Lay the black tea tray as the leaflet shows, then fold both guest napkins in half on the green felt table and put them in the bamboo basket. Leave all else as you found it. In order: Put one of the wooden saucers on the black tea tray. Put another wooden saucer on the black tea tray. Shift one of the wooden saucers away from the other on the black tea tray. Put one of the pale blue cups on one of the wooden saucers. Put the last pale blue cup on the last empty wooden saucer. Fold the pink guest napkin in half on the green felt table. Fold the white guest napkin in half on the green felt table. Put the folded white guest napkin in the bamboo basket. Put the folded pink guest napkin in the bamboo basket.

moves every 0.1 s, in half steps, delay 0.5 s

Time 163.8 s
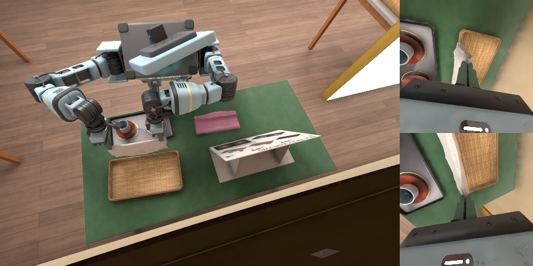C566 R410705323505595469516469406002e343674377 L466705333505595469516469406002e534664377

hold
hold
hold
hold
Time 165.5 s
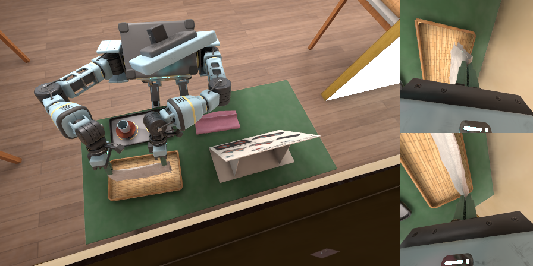C566 R416707290508587452514452414002e355676367 L472707300508588452514452414002e527670374

R491562552512500502500 L493562554512500502500
R491556554515500501500 L493558554516500503500
R492554556516500501500 L492556556518500502500
R491554558516500503500e477510513 L491554558518500502500
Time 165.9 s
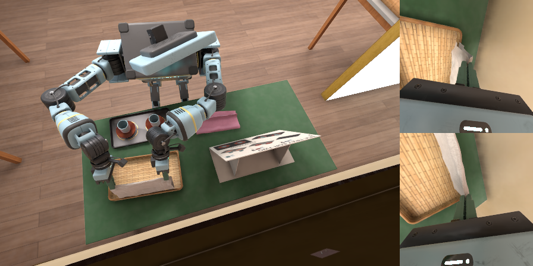C566 R417717283508585448513448416002e357681364 L473717291508585448513447416002e525676372

R491552558516500503500e482510511 L491552558516500503500
R492552556516500503500e482512511 L491552558516500503500
R492546550515500501500 L493546553515500501500
R492540542512500502500 L494540544513500500500e508510501
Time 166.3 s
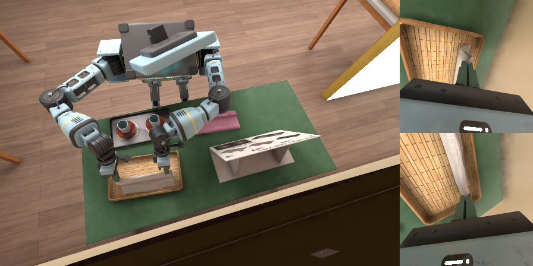C566 R415730295507590457514457411002e351686367 L471730303507590457514456411002e530680371

R496522524508500501500 L496522524508500501500
R499506508 L500508506504500501500
hold
R500500500
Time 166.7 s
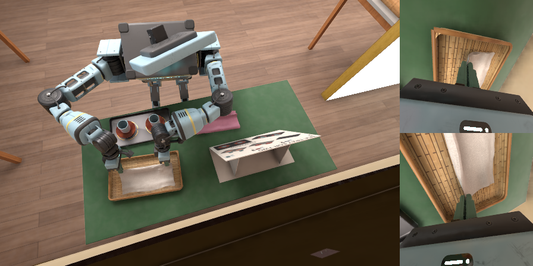C566 R413741307505594467515467407002e347688369 L470741316505594467514467407002e534685371

R500500500500500500522 L500498500500500500522
hold
L500500500
hold
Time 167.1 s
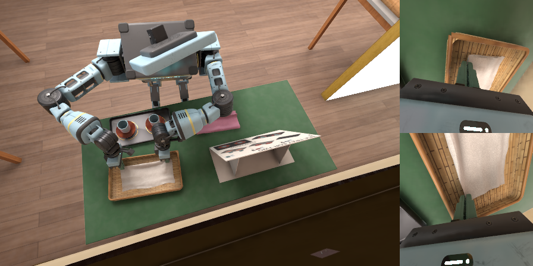C566 R413744310505595471515470406002e346689370 L469744319505596471515470406002e534685371

R500496500 L499496502
R499472502 L499474504
R504446508500500500510 L502448507500500500510
R519432519502500501500 L518434515502500501500
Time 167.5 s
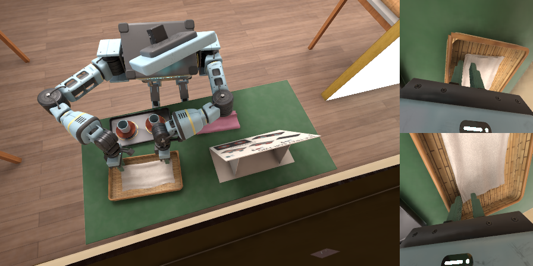C566 R413744310505595471515470406024e346689370 L469744319505596471515470406024e534685371

R541432528504502501500 L539434523504502501500
R568442537506502502500 L563444532506502500500
R584456545508502501500e556464472 L580456539508502501500e577472530
R591472551510502501500e562466472 L589470544510502501500
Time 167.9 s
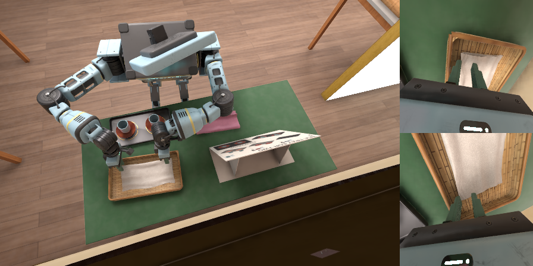C566 R413738311505595471515470406031e346687370 L469738320505596471515470406034e534683371

R594480552510504501500 L592480547511502499500
R596490553510504501500 L592490547511504499500
R596496553511504499500 L594496546512504502500
R596500553511502499500 L594500548512502502500
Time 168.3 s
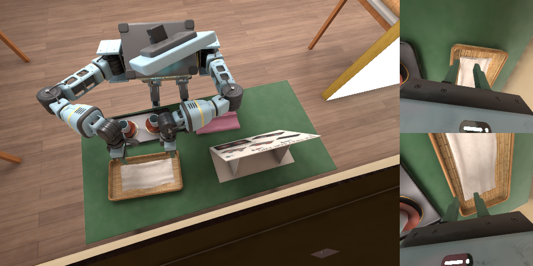C566 R428725320504597475514475404034e355680366 L484725328503597475513475404034e547676376

R596502555512502502500e586486482 L594500548511502499500e576506557
R596502553510502501500 L594504548511504499500e572508562
R596504553510504501500 L594506548512504502500e567512564
R594514552511504499500 L592512545512502502500
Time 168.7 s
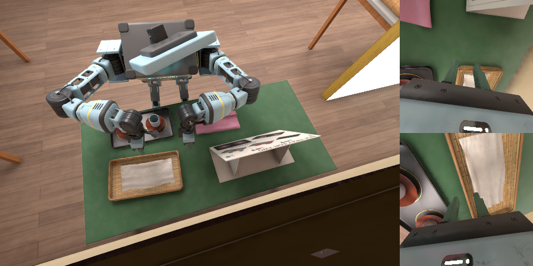C566 R447723330503598482511482402034e371675360 L502723337502598482511482402034e566677385

R594522552511502499500 L592520545511502499500
R591530551510502501500 L591530545511502499500
R587534550508502501500 L585534543510502501500
R571536540506502500500 L568532535508502501500
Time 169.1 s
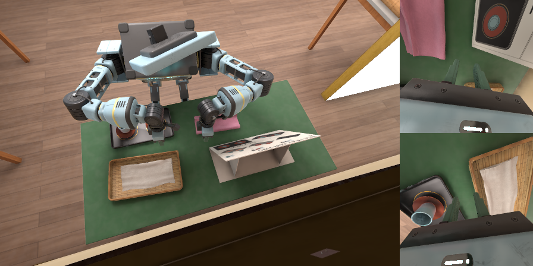C566 R468723342501600490509490401034e391673357 L522724348501599490509490401034e583679399

R550530527504502499500 L549528525504502499500
R525518515 L525516513
hold
R500500500
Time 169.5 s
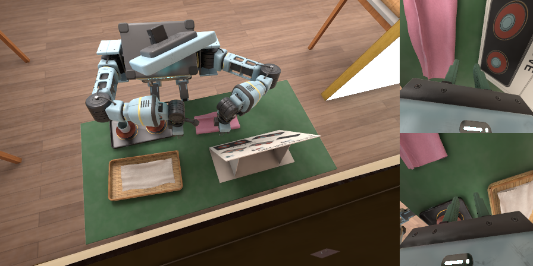C566 R488730354500600498507498400034e411677357 L542730357500600498507498400034e594686414

hold
B500501501
B500505511
B499511526
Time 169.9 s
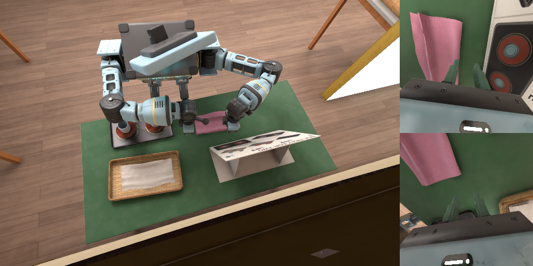C566 R495734358500600500506500400034e418679358 L549734361500600499506499400034e598688420

L504502501 B499515535
B499514532
B500508518
hold
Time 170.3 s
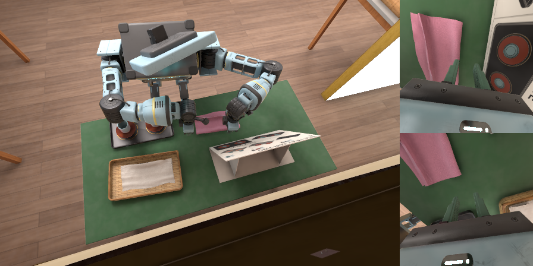C566 R496734358500600500508500400034e420679357 L550733362500600500508500400034e599688421

hold
hold
hold
hold
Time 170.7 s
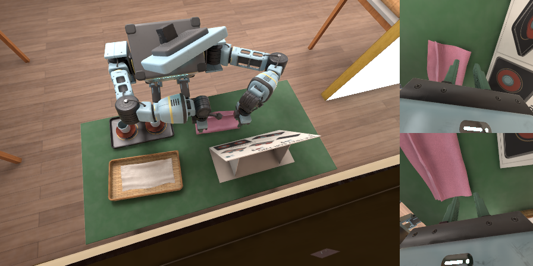C566 R512734363500600499516499401034e435679356 L565734372500600499516499401034e608688435

hold
R501528498498500499500 L493528496498500499500
R501554498496502499500 L487554494496502499500
R501562498 L489560494
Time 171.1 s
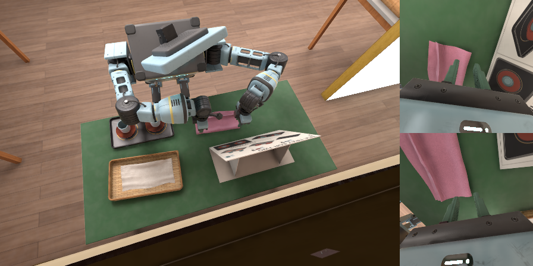C566 R511734363500600500516500401034e434679355 L564734372500600500516500401034e607688434

R500552500498500499500 L495552496497500501500
R499538502 L498538499
R500522500 L500524500
R498512499 L500512500
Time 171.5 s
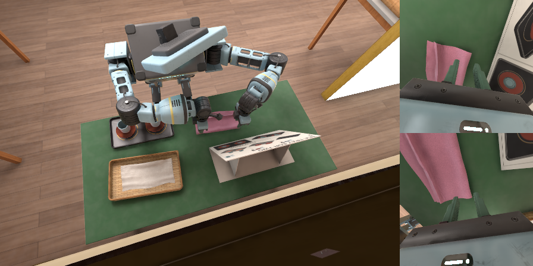C566 R511740363500600498516498401034e434682355 L563740371501600498515498401034e607690434

hold
hold
R499504502499500502496 L499504502500500500497
R499502502499500502492 L499502504500500500492
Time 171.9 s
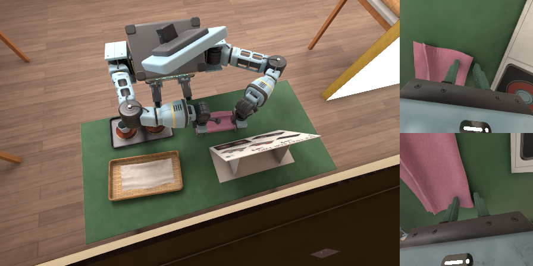C566 R511748363501600497515497401034e434686354 L562748370500600497516497401034e608694434

R499502504 L501502504
R499502504498500499493 L501502504500500500494
R498502506 L500502506
R499502504500500500492 L500502506500500500491
R498502506 L499502508
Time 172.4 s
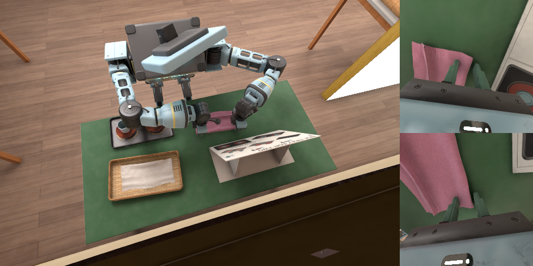C566 R511748363500600498516498401026e435686354 L562748371500600497516497401026e608694434

R499502508500500500494 L499502508500500500495
R499502510500500500494 L499502510500500500495
R499502510 L497506509
L498508506
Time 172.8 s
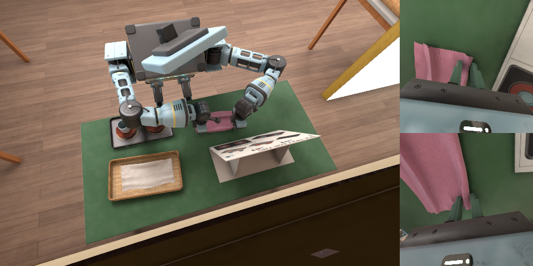C566 R511748364500600497516497401012e435686354 L562748372500600497515497401013e608694435

L499506504502500501495
hold
hold
R498474506502500501500 L500476506
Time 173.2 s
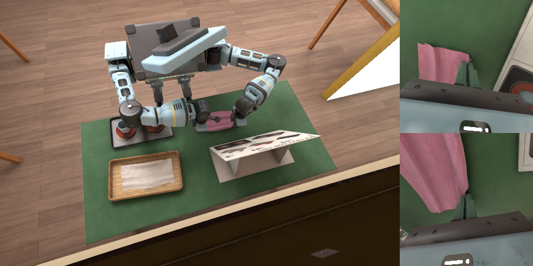C566 R510748366500600497516497401002e435686354 L562747373501600497516497401003e608694436

R499444510 L498446512504500501500e501476504
R498424512504500499500 L497424514504500501500e499466502
R497416514 L497416514
R498408512498502499500 L498408512498500499500
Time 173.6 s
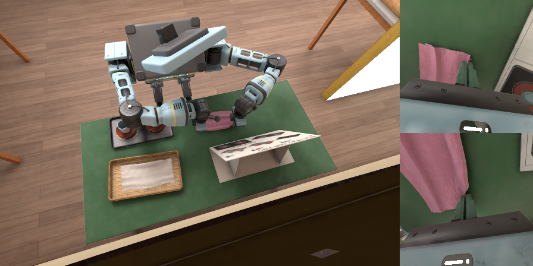C566 R510748366500600497516497401002e435686354 L562748374500600497515497401002e608694436

R498400512490502499500 L499402510492500497500
R491396508485500499500e495432522 L491398508486500497500
R477402501485500499500e479430520 L477402501484500497500
R447430487490500499500e449456502 L447430487491500497500
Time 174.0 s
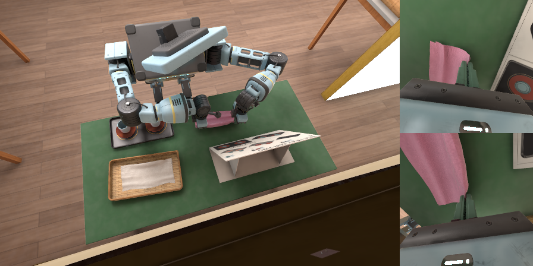C566 R510736368501600499516499401002e434679355 L561736376500600499515499401002e608688437

R418458473494500498500e420480486 L418458473496500499500
R403482463 L403482463498500499500
R399494462497500501500 L399494462497500501500e449464420
R399500462 L398500464497500501500e442466422
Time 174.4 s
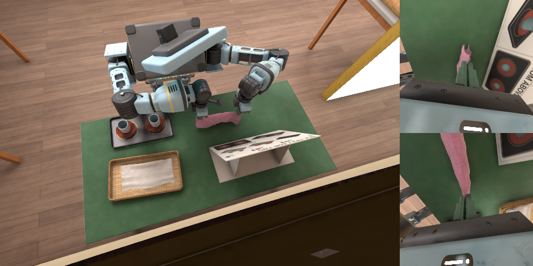C566 R508714370501600491515491402002e432665359 L560714378501600491515491402002e607681437

R399498462 L400500465e437470424
R399498462500500500500 L399500462497500501500e430474426
R401498461498500499500 L399498460496500501500e426476431
R401500461 L401498463e422480436
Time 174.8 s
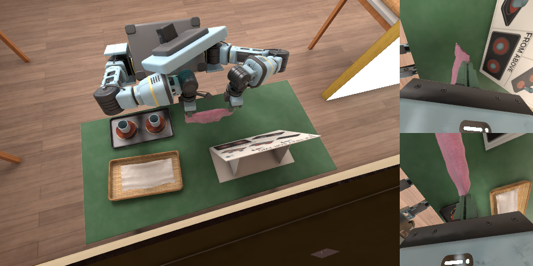C566 R491706364503599487515487402002e412663356 L542706372502599488515487402002e598673421

R399500462497500501500 L401500463e416482441
R399498462 L401500463498500499500e413484446
R399498462 L401498463e407488450
R399498462497500501500 L399498462497500501500e406490458
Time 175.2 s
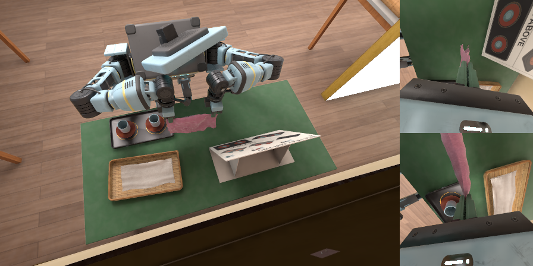C566 R466705355503599486515486402002e389667356 L517705363502599486515486402002e583666404

R399498462 L399500462496500501500e404494464
R401498463 L401498463e402494472
R404500464 L404500466e402496478
R418500469497500501500 L419500471497500501500
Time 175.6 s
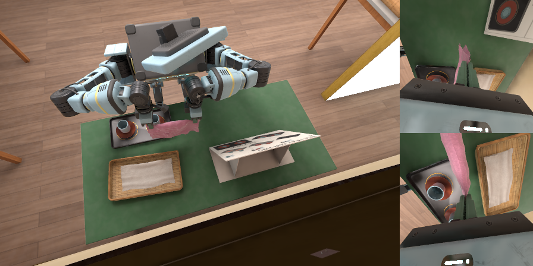C566 R446705348503599485515484402002e368672362 L498705356503599485515485402002e563663392

R437498475 L439498475
R461498485 L459498482
R478498491 L476500490
R489500496
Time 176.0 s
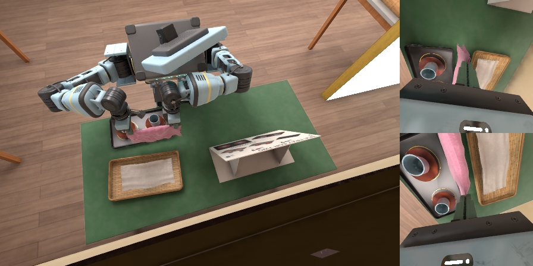C566 R424705339503599484515483403002e352678371 L476705347503599484516484403002e541662386

R496500499 L498500499
hold
hold
hold
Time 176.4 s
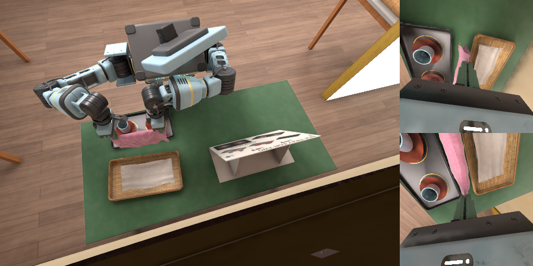C566 R412704335503598483516482403002e347680375 L463705342503599483516483403002e530663384

hold
hold
hold
R504506474492500497500 L504506474492500497500
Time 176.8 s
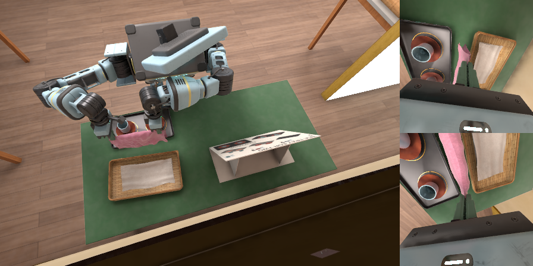C566 R411704334502598483516482403002e346681375 L463705342502598483516483403002e530663384

R509516446484500497500 L509516446484500497500
R510532432480500498500 L509532434478500497500
R511544430478500497500e499516496 L510544432476500496500e500516494
R511552436476500496500 L509552435476500496500e502518494
R509554442478498497500 L509554442478500497500e499526489
R507554446482498496500 L507552446484500499500e499530489
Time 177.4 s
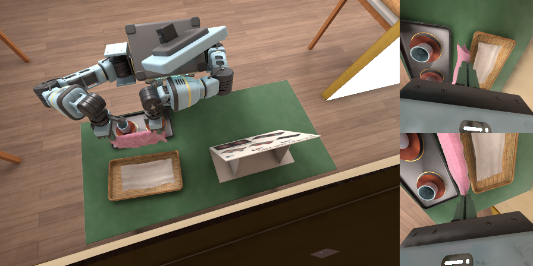C566 R412705331504598479515478404002e347682374 L463705339504598479515479403002e529664384

R507552447486500497500 L507550447487500500500e495528490
R508550450490500499500 L508548450488500498500e492528491
R508546450490500499500 L508548450488500498500e490532491
R508546450490500499500 L508546450490500499500e486530491
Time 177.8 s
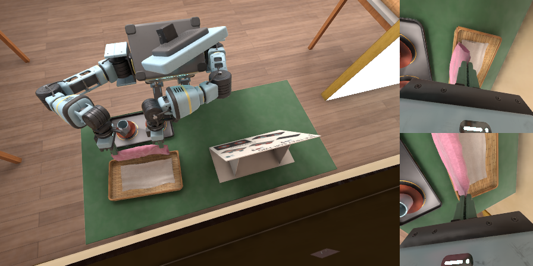C566 R414715316505593463515463408002e347686373 L466716324506593463515463408002e529668382

R509546448490500499500 L508544450490500499500e488534492
R509546448488500498500e509510490 L507546447490502499500e489550490
R508546450491500497500e515520486 L507546447490502499500e488552492
R506540456492500497500 L507540454490500499500e485550493
